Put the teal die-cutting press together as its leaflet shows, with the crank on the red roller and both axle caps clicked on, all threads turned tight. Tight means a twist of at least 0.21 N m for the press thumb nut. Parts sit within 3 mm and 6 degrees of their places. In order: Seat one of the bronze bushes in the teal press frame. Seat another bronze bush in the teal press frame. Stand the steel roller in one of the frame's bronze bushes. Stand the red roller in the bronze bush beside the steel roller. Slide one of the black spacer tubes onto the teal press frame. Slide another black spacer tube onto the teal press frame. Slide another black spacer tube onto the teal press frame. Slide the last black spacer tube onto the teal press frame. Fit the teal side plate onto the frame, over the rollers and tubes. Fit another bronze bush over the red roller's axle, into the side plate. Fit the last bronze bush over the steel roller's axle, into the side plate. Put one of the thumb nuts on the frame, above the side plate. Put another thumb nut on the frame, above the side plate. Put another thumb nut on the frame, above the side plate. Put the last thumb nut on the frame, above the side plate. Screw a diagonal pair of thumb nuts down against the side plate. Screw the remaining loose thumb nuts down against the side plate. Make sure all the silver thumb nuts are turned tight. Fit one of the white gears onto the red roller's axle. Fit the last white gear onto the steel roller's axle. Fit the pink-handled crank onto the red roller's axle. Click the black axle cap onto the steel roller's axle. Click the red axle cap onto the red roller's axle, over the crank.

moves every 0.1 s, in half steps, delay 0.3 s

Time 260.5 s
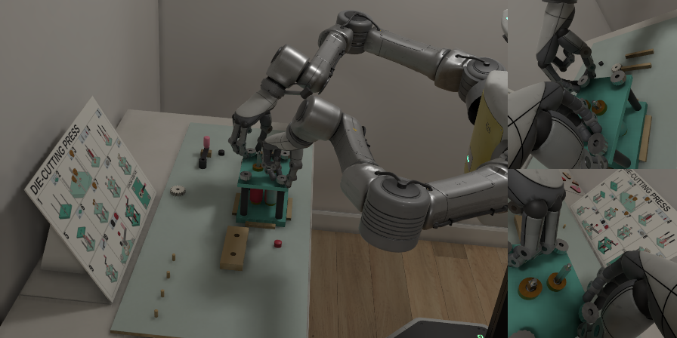C531 R512708617501600502428502431027t515531633i526574635m507573635r489544567e582659706 L530708585501600500576499435029t515472634i526427635m506427635r489457567e569659481

R500496498498392498500t500503501i499495500m500495500 L502498504498392502500t501496500i500504500m500505500e455482601
R502496496498414498500t501505500i499499500m500495500 L502498502496416502500t501496500i500508500e470456585
R504496498498496500500t501505500m501500500 L502496502498496502500t500501500i500503500m500505500
R506496499500572500500t500502499i500497499m500499499e529472547 L504494500498572502500i500504500m500505500
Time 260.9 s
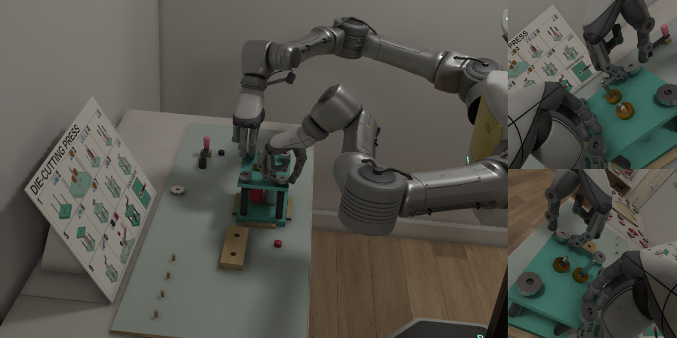C531 R511708617500600501496501400025t515530634i526573636m506571636r489544571e576663698 L531708586501600501600499507026t515471634i526428635m506429635r489457571e561658497

R508496499500602500500t501508497i499492498m500496498r500500498 L504496498500602502500t500495499i499500500m500501499
R506496497500604500500t501513496i499489498m499490497r500500497 L502496496502604500500t501488498i499504499m500503498r500500497
R504498498498602500500t501516495i499490497m500489496r500500497e518486524 L502498498502602500500t502482496i498508498m500506497
R504498498498600502500t501516496i499491498r500500497e503516508 L502498500502602500500t501484495i499510497m500507497r500500497
